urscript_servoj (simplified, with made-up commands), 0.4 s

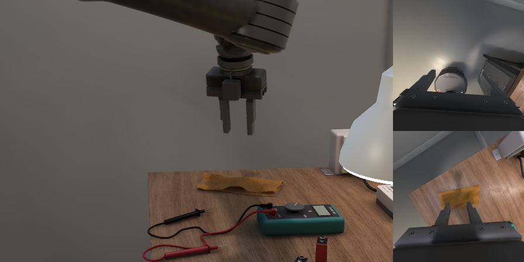R joints -6 72 87 67 -73 29, 407 -633 879, 18 -11 -98, -53 -85 0, 39. L joints 60 -22 58 -5 -115 28, 593 -69 961, 0 0 -100, 0 -100 0, 110. Torso joints 731. Camera -834 -280 1190, 95 -20 -24, -21 -98 0
right: servoj([-0.0979, 1.2610, 1.5255, 1.1625, -1.2704, 0.5088])
right: rq_move(164)
left: servoj([1.0470, -0.3755, 1.0050, -0.0907, -2.0026, 0.4972])
left: rq_move(0)
set_torso([0.731])

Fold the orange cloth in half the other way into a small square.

right: servoj([-0.0738, 1.2429, 1.3891, 1.2271, -1.2755, 0.3391])
left: servoj([1.0481, -0.3758, 1.0028, -0.0906, -2.0017, 0.4981])
